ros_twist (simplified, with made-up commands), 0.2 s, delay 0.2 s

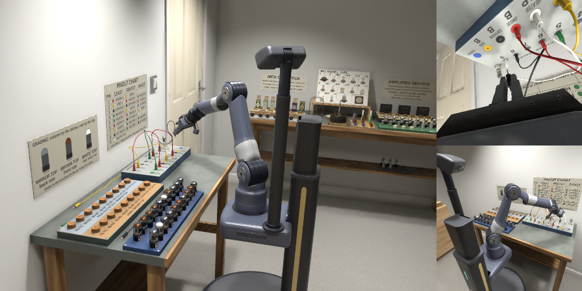R 548 -394 165, 68 -26 -69, 35 94 -1, 10. Base. Camera -168 1675 767, 21 -93 -29, -97 -23 3

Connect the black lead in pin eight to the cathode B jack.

twist: {linear: {x: -0.009, y: 0.001, z: -0.121}, angular: {x: 0.00, y: 0.00, z: 0.00}}
gripper: {position: 0.000}
cmd_vel: {linear: {x: 0.000, y: 0.000}, angular: {z: 0.00}}
